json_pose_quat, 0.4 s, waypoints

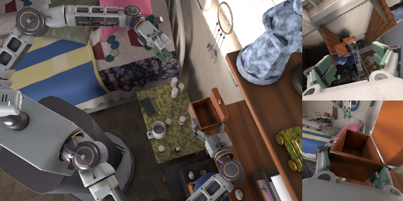R 382 -579 78, 66 67 -33, 71 -70 -1, 85. L 534 -322 182, -38 -93 0, -13 5 99, 106. Camera 48 -544 1013, 31 20 -93, 48 -88 -3
{"right": {"position": [0.382, -0.579, 0.078], "rotation": [0.226, -0.752, -0.313, -0.533], "gripper": 0.085}, "left": {"position": [0.534, -0.322, 0.182], "rotation": [0.701, 0.684, -0.183, -0.088], "gripper": 0.106}}

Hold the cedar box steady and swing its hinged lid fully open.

{"right": {"position": [0.420, -0.658, 0.067], "rotation": [0.154, -0.788, -0.213, -0.558], "gripper": 0.060}, "left": {"position": [0.534, -0.321, 0.182], "rotation": [0.701, 0.683, -0.183, -0.089]}}
